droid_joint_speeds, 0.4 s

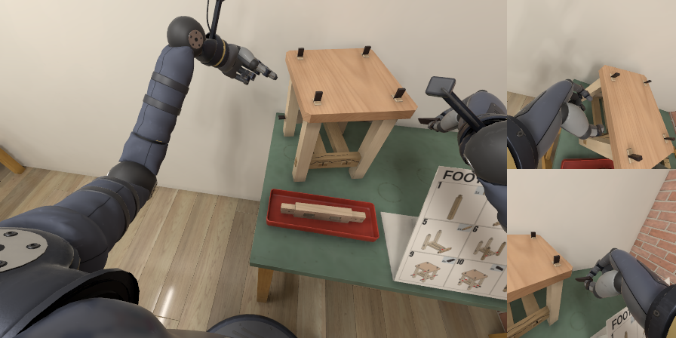R joints 48 34 -39 124 7 -94 79, 596 -173 319, 56 20 -80, 76 -49 41, 0, tips 15 39 124, 17 55 125, 7 45 63, -10 42 56, -22 42 51. L joints 44 26 -8 94 52 -82 77, 662 201 308, 21 -87 -45, -83 -41 39, 37, tips 15 -11 125, 15 -82 125, 6 -43 74, -10 -40 66, -21 -39 59. Torso joints 663. Base. Head 22 51. Camera 121 29 629, 58 23 -78, 37 -93 0

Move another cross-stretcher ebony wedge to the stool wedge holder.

[0.17, 0.47, 0.44, -0.36, 1.00, 0.32, -0.73, 1.00, 0.000, 0.000, 0.000, 0.000, 0.000, 0.000, 0.000, 0.000, 0.000, 0.000, 0.000, 0.000, 0.000, 0.000, 0.000, -0.01, 0.00, 0.00, -0.01, 0.00, 0.01, -0.01, 0.62, 0.000, 0.000, 0.000, 0.000, 0.000, 0.000, 0.000, 0.000, 0.000, 0.000, 0.000, 0.000, 0.000, 0.000, 0.000, 0.005, 0.000, 0.000, 0.000, 0.00, 0.00]
